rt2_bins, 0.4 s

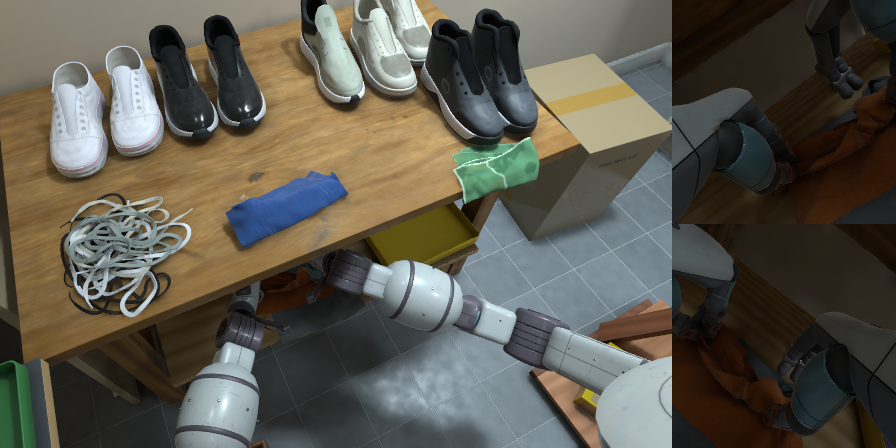R 901 143 411, 18 3 -98, 97 13 19, 42, tips 21 27 153, 30 89 155, 6 90 155. L 920 292 392, 39 -11 -92, -88 26 -40, 0, tips 22 -47 154, 31 -64 155, 6 -61 153. Base. Camera 342 345 1495, 50 -25 -83, -43 -90 1

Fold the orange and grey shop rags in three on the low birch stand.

0 128 128 121 128 128 128 165 128 128 128 128 128 128 128 128 128 128 128 128 128 128 128 255 128 128 128 128 128 128 128 128 128 128 128 128
